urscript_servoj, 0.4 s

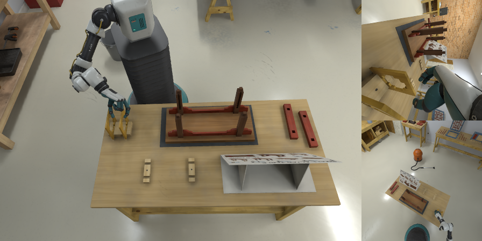R joints 31 43 107 -120 72 111, 557 -260 158, 66 -25 -71, 36 93 0, 47, tips 15 16 125, 23 78 126, 7 78 125, -10 40 66, -22 39 60. Torso joints 258. Base. Camera 1292 -149 1156, -50 14 -85, 36 93 -6
servoj([0.5480, 0.7472, 1.8651, -2.0912, 1.2567, 1.9451])
rq_move(129)
set_thumb([0.015, 0.016, 0.125])
set_index([0.023, 0.078, 0.126])
set_middle([0.007, 0.078, 0.125])
set_ring([-0.010, 0.040, 0.066])
set_little([-0.022, 0.039, 0.060])
set_torso([0.258])
set_base([0.000, 0.000, 0.0000])

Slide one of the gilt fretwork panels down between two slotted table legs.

servoj([0.5156, 0.7183, 1.8250, -2.1121, 1.2121, 1.8889])
rq_move(160)
set_thumb([0.015, 0.021, 0.125])
set_index([0.023, 0.071, 0.126])
set_middle([0.007, 0.072, 0.125])
set_little([-0.021, 0.039, 0.059])
